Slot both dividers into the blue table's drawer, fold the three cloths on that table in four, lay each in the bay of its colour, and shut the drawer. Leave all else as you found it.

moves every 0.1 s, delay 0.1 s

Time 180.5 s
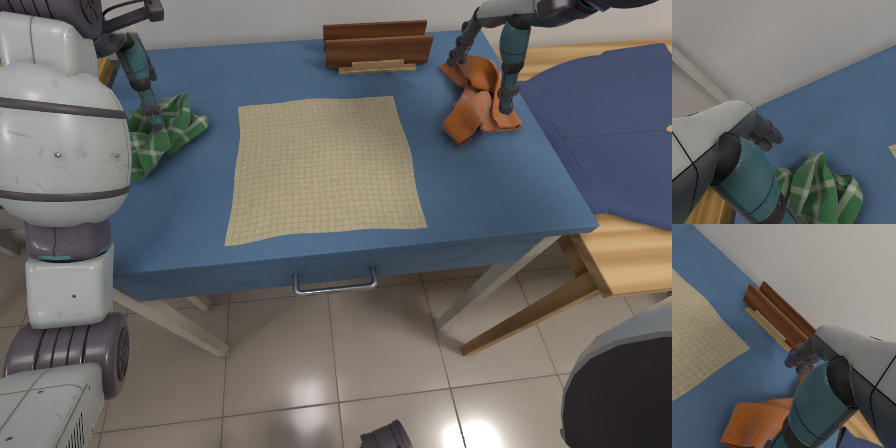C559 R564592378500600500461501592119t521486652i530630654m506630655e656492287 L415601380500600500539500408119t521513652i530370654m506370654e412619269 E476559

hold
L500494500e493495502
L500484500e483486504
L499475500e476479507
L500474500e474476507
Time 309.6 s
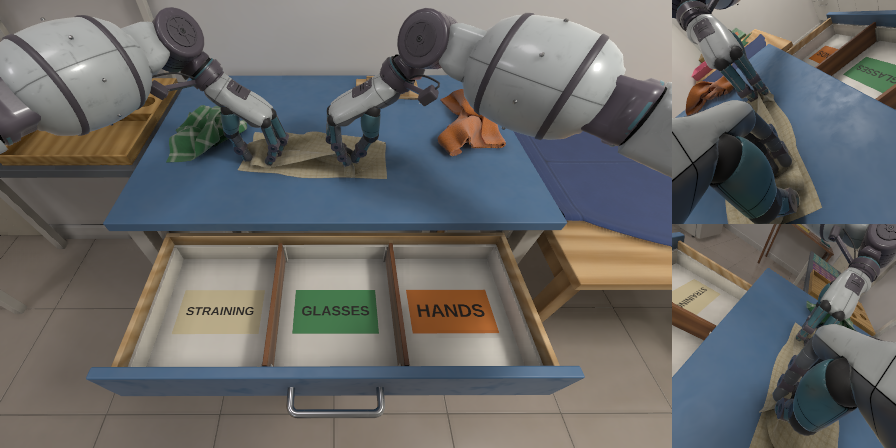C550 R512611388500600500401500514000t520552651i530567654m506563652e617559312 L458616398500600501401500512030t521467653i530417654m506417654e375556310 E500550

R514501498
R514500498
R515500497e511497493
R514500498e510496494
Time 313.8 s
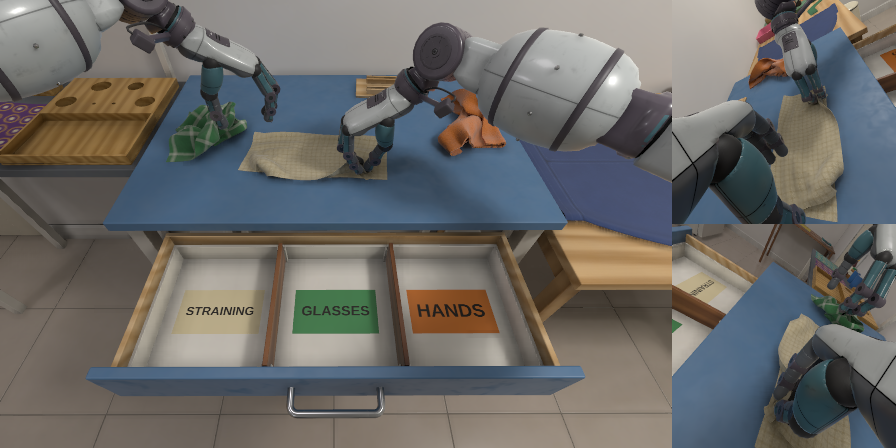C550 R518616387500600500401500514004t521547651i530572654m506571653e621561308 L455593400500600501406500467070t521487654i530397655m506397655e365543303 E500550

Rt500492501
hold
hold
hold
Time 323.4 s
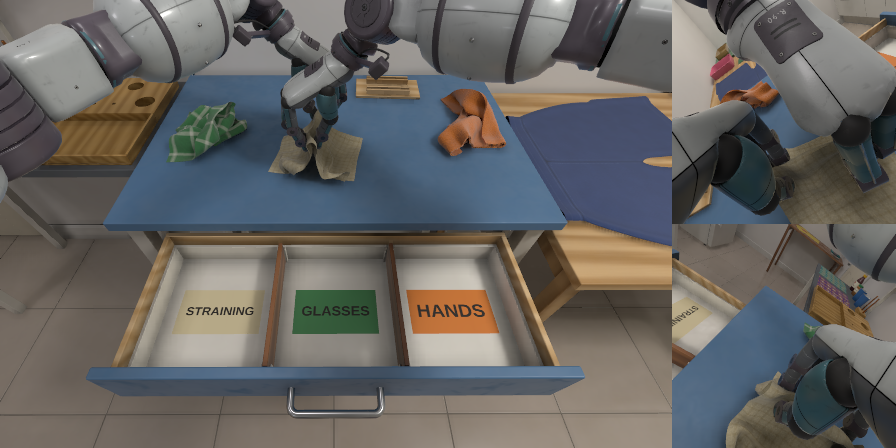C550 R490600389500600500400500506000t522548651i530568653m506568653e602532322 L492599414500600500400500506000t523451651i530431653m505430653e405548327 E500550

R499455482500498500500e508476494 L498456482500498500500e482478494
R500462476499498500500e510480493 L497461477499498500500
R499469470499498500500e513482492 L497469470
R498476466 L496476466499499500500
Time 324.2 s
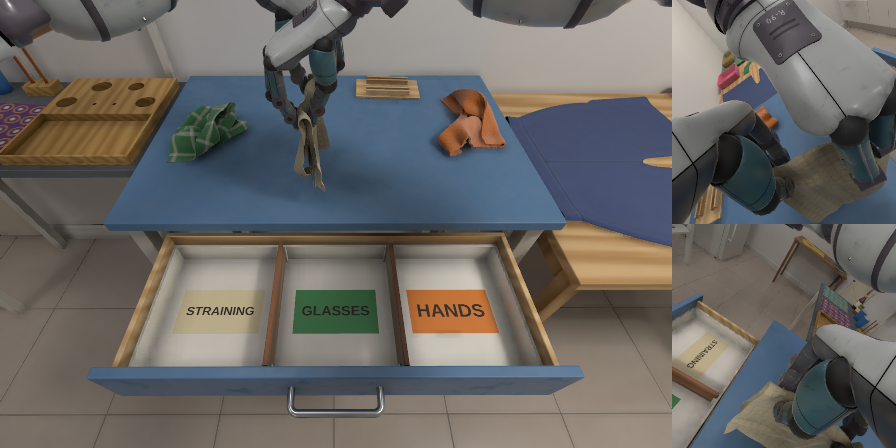C550 R489576369500600500400500502000t522548651i530568653m506567653e611518316 L490574394499600501400499502000t523451651i530431653m505430653e387536319 E500550

R500501490499499500500 L499502490
R500501497
hold
hold
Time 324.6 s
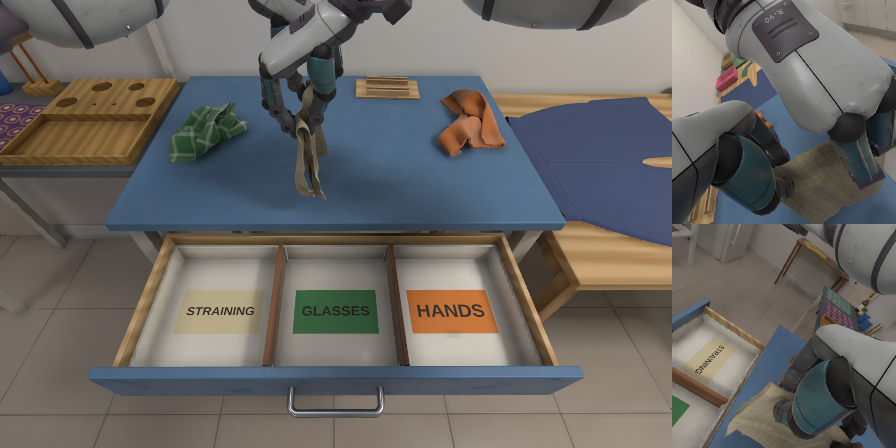C550 R489576364500600500400500501000t522548651i530568653m506567653e613517315 L489574388500600500400500502000t523451651i530431653m505430653e383537317 E500550

hold
hold
hold
R499500493 L500500493
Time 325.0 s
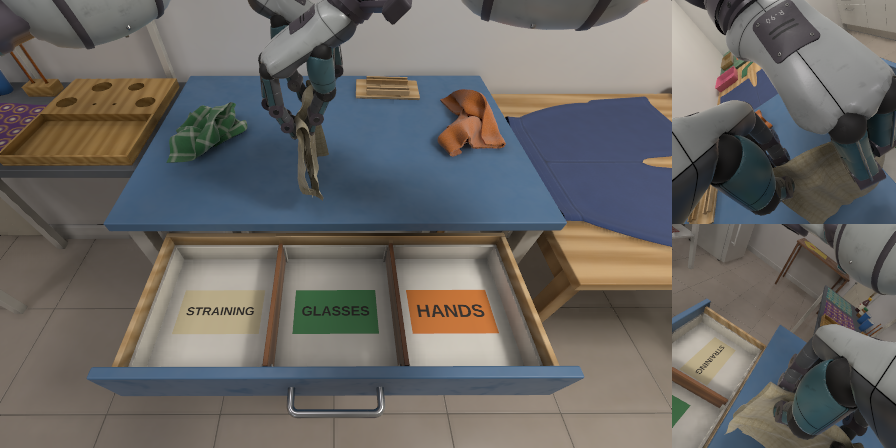C550 R489576364500600500400500501000t522548651i530568653m506567653e612517315 L489574389500600500400500502000t523451651i530431653m505430653e383537317 E500550

R499501484 L499500484
R499501473e509492493 L498500473e483497489
R499500464 L497499464e478496485
R498500454 L497499454e474497481
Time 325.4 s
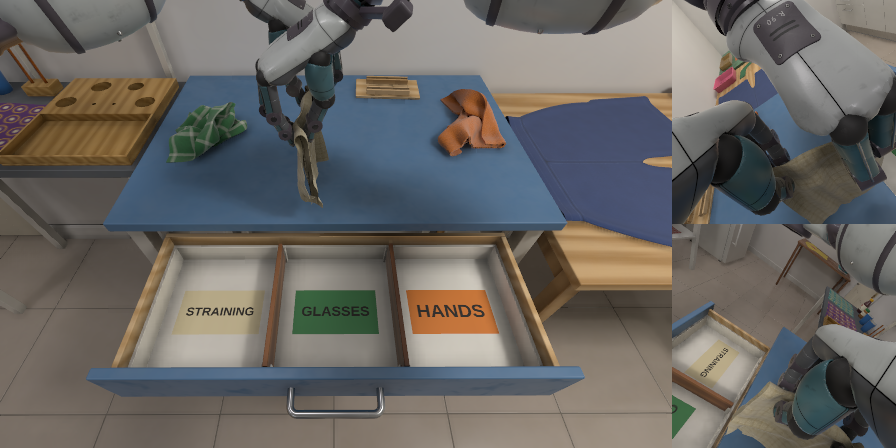C550 R488576358500600500400500501000t522548651i530568653m506567653e614516313 L489574383500600500400500502000t523451651i530431653m505430653e379537314 E500550

R497500447 L497500447e472499478
R497502443500500500500 L497501443e471499476
R497503443 L496502443499500500500e474500477
R497508446 L496507445e477501478
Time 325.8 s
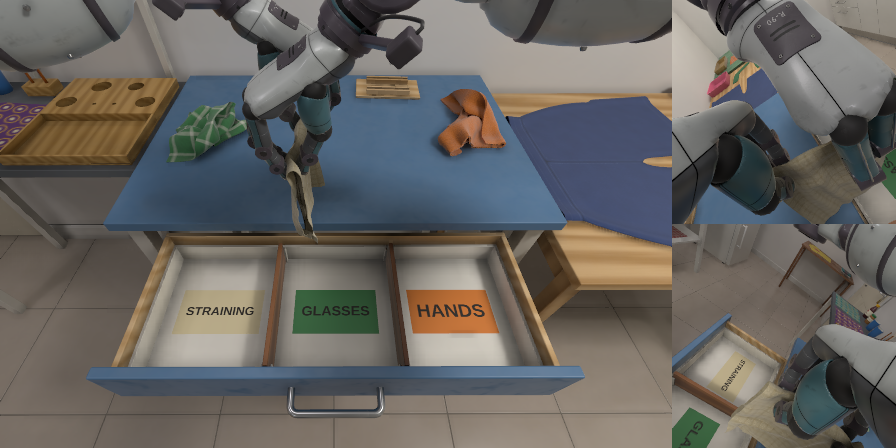C550 R487576337500600500400500501000t522548651i530568653m506567653e619510309 L487574362500600501400500502000t523451651i530431653m505430653e368535306 E500550

R497513451 L496512450
R497523458 L495522458
R495530467 L494530467
R488535477e485507512 L488535477
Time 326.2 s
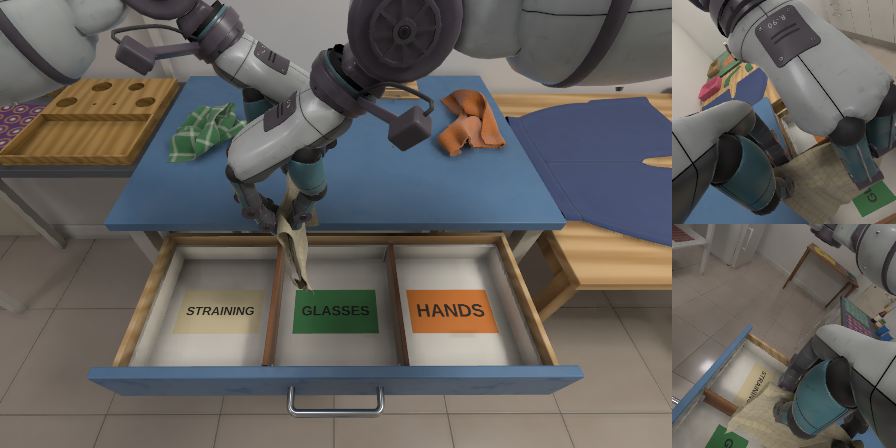C550 R485581317500600501400500501000t522548651i530568653m506567653e621508307 L485579342500600501400500501000t522451651i530431653m505430653e359537297 E500550

R481536485e477508518 L481536485499500500500e482513479
R472535492500500501500e469511522 L471535492e481511475
R465533496500500502500e464516525 L465533497499500501500e482510475
R459530499500500503500e460520525 L460531499500500503500e482510473
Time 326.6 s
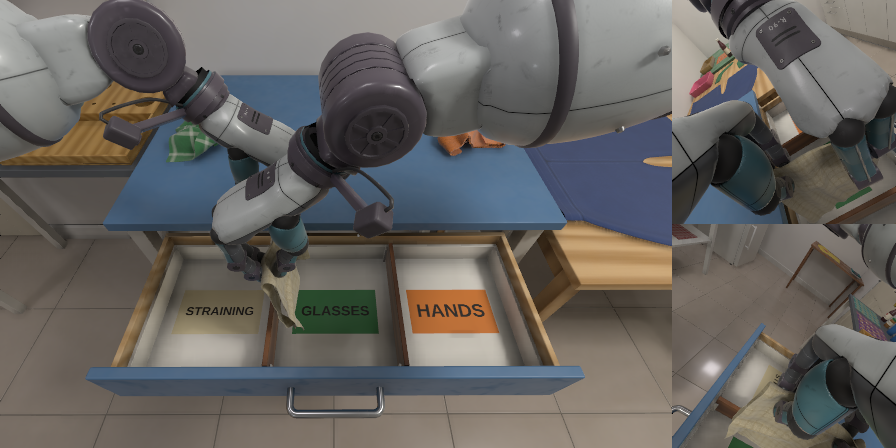C550 R478595310500600500400500501000t522548651i530568653m506567653e612511314 L478593334500600500400500501000t522451651i530431653m505430653e351542288 E500550

R456530500500500504500e459526524 L457530500500500504500e482507472
R457533500500500506500e464534521 L457533500500500505500e484505474
R460537500501500507500 L460537500500500507500
R464542501501500508500 L464541500500500508500
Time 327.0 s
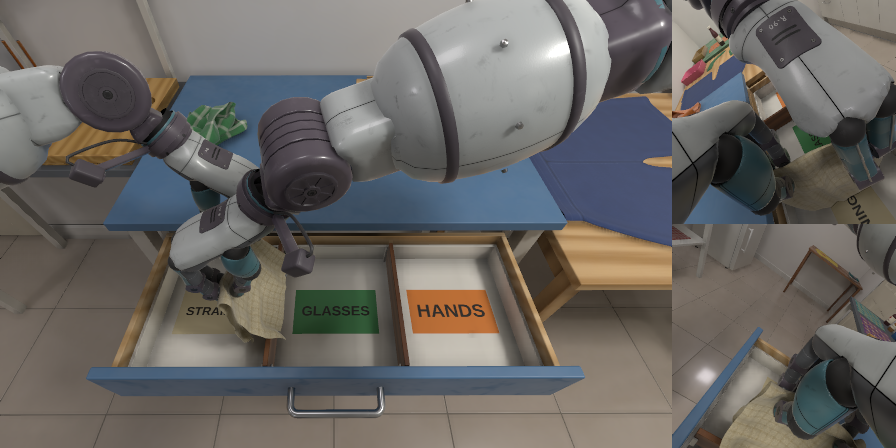C550 R461608309496600499400496501000t522548651i530568653m506567653e596521324 L461607334495600500400495501000t522451651i530431653m505430653e344546277 E500550

R466544501501500509500 L466543501500500508500
R467546501500500510500 L467546500500500508500
R468545501501500509500e484564500 L469545500500500509500e497506494
R472540501501501508500i500492497e486556497 L472540500500500508500e498504496
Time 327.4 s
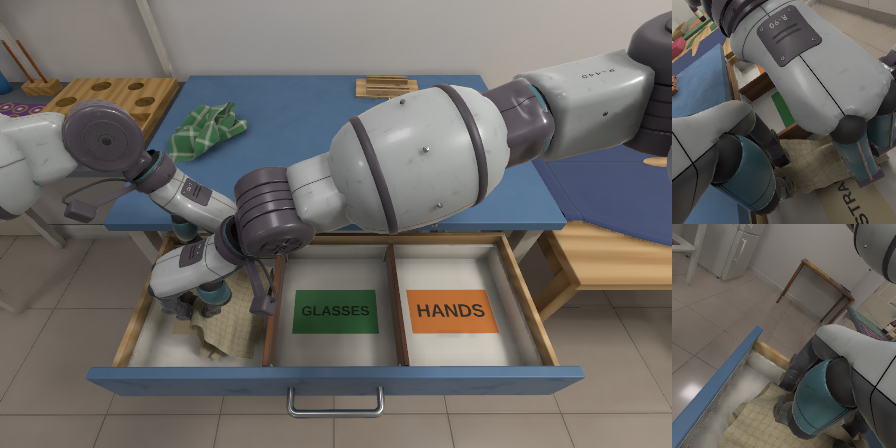C550 R446626309485599499401485501000t522548651i530568653m506567653e586544328 L446624335485599500401485501000t522451651i530431653m506430653e341550271 E500550

R476533500501501507500 L477532500500500506500
R482525501501500506500 L483525499500500505500
R488519501501500504500 L488518500
R494510501 L494509500501500502500
